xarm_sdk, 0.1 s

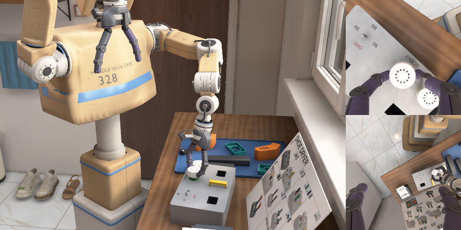R 342 -226 1364, 0 0 -100, 0 100 0, 126, tips 0 -74 146, 0 74 147. L 416 22 946, -6 -21 -98, -93 36 -2, 37, tips 0 26 145, 0 -28 146. Base. Camera 1117 -924 1626, -60 71 -38, 77 64 -1
right.set_servo_cartesian([341.8, -225.9, 1363.7, 179.9, 0.0, 180.0])
right.set_gripper_position(850)
right.move_thumb(0.0, -74.4, 146.1)
right.move_index(0.0, 73.6, 146.7)
left.set_servo_cartesian([416.2, 21.9, 945.5, -178.8, -12.6, -111.1])
left.set_gripper_position(252)
left.move_thumb(0.0, 26.0, 145.3)
left.move_index(0.0, -28.0, 146.3)
base.move(0.0, 0.0, 0.0)

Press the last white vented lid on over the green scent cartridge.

right.set_servo_cartesian([341.8, -225.9, 1363.6, 179.9, 0.0, 180.0])
left.set_servo_cartesian([416.5, 21.9, 940.1, -178.7, -12.6, -111.2])
left.set_gripper_position(153)
left.move_thumb(0.0, -2.6, 133.4)
left.move_index(0.0, 15.0, 125.3)
base.move(0.3, -0.1, 0.0)
